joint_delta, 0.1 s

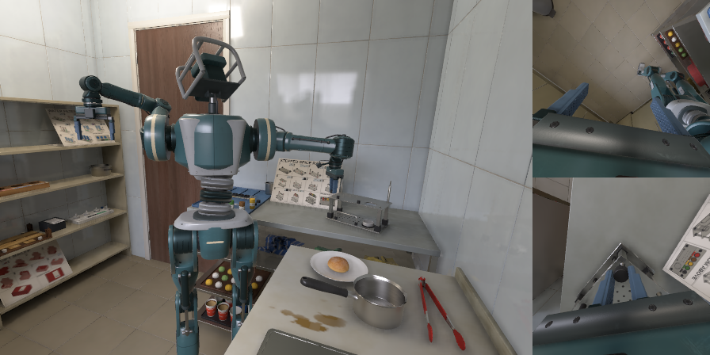R joints 94 122 -103 102 86 -81 -110, 178 -619 165, 0 0 -100, 100 1 0, 25. L joints 110 0 58 122 55 104 48, 154 472 425, 0 0 -100, 0 -100 0, 110. Torso joints 479. Base. Camera -1057 14 519, 95 -21 -22, -21 -98 3

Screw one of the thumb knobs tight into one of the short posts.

R500497496498500504501476 B500500500
